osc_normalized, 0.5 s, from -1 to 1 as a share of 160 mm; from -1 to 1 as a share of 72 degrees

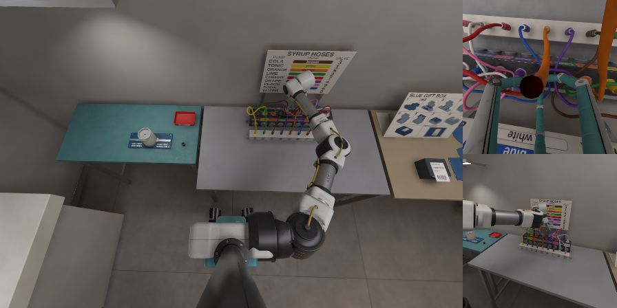R 734 -383 148, 11 -11 -99, 45 89 -5, 26, tips 0 -20 200, 17 10 199, -16 10 199. Base. Head 0 68. Camera 35 -7 1168, 37 0 -93, 0 -100 0

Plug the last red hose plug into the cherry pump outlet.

[-0.006, -0.012, 0.011, 0.020, -0.006, 0.001, 0.69, 0.000, 0.000, 0.000, -0.009, -0.005, -0.003, 0.000, 0.000, 0.000, 0.000, 0.000, 0.000, 0.000, 0.000]
